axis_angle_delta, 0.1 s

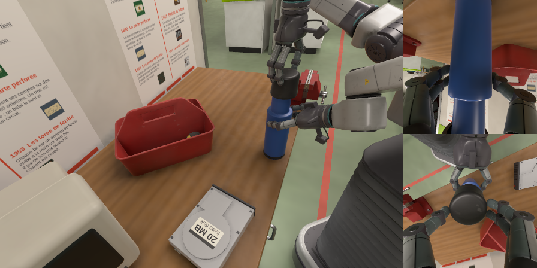R 359 -300 1176, 0 0 -100, 91 41 0, 66, tips 0 -45 145, 12 38 146, -12 37 146. L 358 -294 1024, 27 -82 -50, 95 31 0, 66, tips 0 43 145, 12 -40 147, -12 -39 147. Camera 711 165 1450, -14 -75 -65, -95 29 -12

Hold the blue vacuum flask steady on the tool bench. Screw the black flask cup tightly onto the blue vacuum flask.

right position: 0.0 0.0 -0.1; rotation: -0.01 0.89 -0.45 0.3; gripper: 5.1; thumb: 0.0 0.9 -0.1; index: 0.0 -0.8 -0.1; middle: 0.0 -0.7 -0.1
left position: 0.0 0.0 0.0; rotation: -0.62 -0.56 0.55 0.1; gripper: 5.1; thumb: 0.0 -2.6 -0.5; index: 0.0 2.2 -0.3; middle: 0.0 2.1 -0.3
